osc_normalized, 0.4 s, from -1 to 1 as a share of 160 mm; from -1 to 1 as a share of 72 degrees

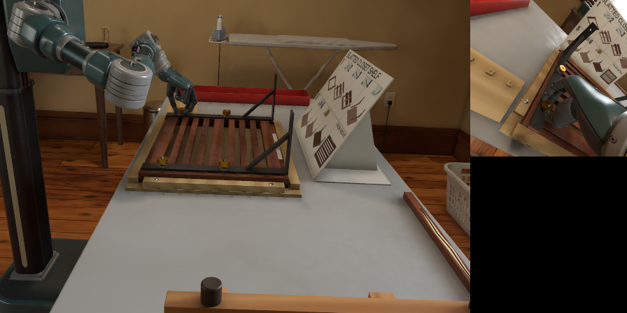R 428 11 59, 0 1 -100, 100 5 0, 14, tips 8 34 123, 25 61 125, 5 64 125, -10 41 57, -22 41 51. Base. Camera 581 -1366 464, 2 93 -38, 100 0 5

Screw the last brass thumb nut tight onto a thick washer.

[0.000, -0.005, 0.003, 0.000, -0.003, -0.063, 0.66, -0.083, -0.166, 0.063, 0.022, 0.072, 0.025, 0.002, 0.095, 0.048, 0.005, -0.004, 0.009, -0.002, 0.000, 0.008, 0.000, 0.000, 0.000]
